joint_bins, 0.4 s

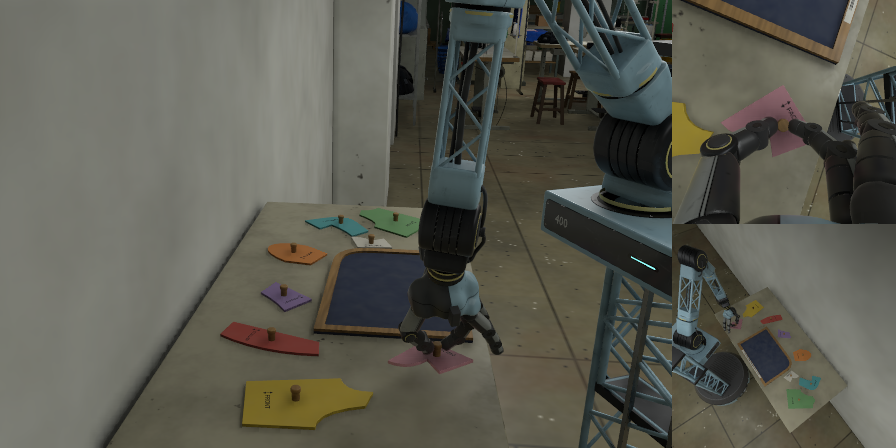R joints -11 37 -2 139 134 -24 62, 420 -35 81, -17 -35 -92, -98 16 12, 11, tips 0 -20 175, 30 97 176, 0 15 177, -30 97 176. Torso joints 580. Camera 941 917 681, -31 -89 -34, -95 32 1

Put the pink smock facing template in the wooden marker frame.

118 125 101 135 79 149 107 0 128 128 128 128 128 128 128 128 128 128 128 128 128
